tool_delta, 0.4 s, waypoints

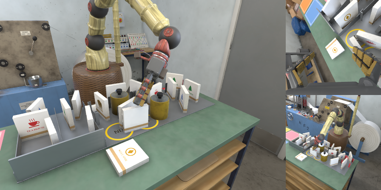R -21 281 507, -44 79 -43, 1 48 88, 132. Base. Camera 456, 0 43 90, 100 -1 0

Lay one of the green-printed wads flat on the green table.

R517535480476471565500
